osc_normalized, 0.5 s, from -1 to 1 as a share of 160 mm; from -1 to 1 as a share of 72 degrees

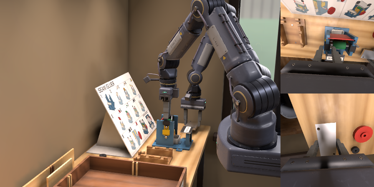R 320 -351 36, 0 0 -100, 100 -8 0, 53. L 394 -88 139, 0 0 -100, -1 -100 0, 27. Base. Camera 104 1397 552, 26 -94 -21, -96 -27 2

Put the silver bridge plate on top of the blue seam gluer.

[0.083, 0.247, 0.614, -0.001, -0.001, 0.013, 0.21, 0.219, 0.297, 0.476, -0.048, -0.032, -0.196, 0.23, 0.000, 0.000, 0.000]
